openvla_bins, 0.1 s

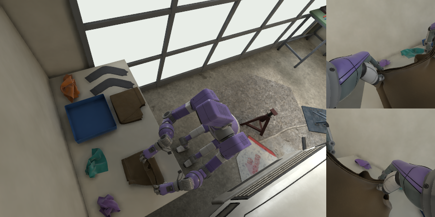R -133 376 1312, -44 67 60, -73 12 -67, 0, tips 14 41 124, 22 54 126, 4 56 125, -13 50 122. L -47 532 1245, -62 28 74, 74 -10 66, 0, tips 15 -45 123, 24 -56 126, 2 -52 125, -13 -47 122. Base. Camera 1469, 15 -46 -87

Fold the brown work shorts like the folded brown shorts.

124 129 131 134 139 123 0 128 128 128 128 128 128 128 128 128 128 128 128 123 129 131 134 139 123 2 128 128 128 128 128 128 128 128 128 128 128 128 128 128 128
